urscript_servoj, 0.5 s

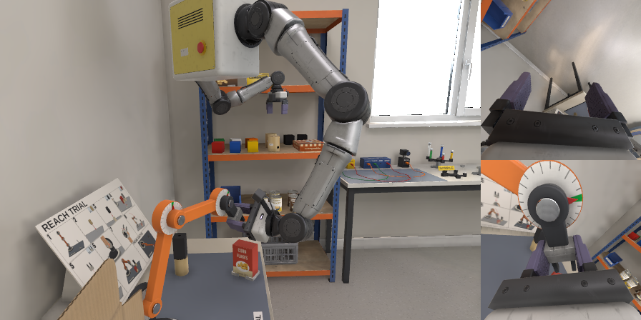R joints 2 52 -120 69 0 68 120, -167 -308 212, -34 94 -1, 73 27 63, 41. L joints 41 22 -36 95 43 -115 39, 542 187 454, 0 0 -100, 0 -100 0, 94. Torso joints 673. Base. Camera -658 -903 536, 64 74 -21, 76 -65 -2
servoj([0.0327, 0.9069, -2.1027, 1.2108, -0.0036, 1.1925, 2.0859]) # right
rq_move(142) # right
servoj([0.7194, 0.3924, -0.6207, 1.6527, 0.7496, -2.0094, 0.6763]) # left
rq_move(0) # left
set_torso([0.673])
set_base([0.000, 0.000, 0.0000])

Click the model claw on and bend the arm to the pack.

servoj([0.0158, 0.7728, -2.1037, 0.9790, 0.0558, 1.3040, 2.2519]) # right
rq_move(171) # right
servoj([0.7199, 0.3920, -0.6206, 1.6516, 0.7496, -2.0087, 0.6758]) # left
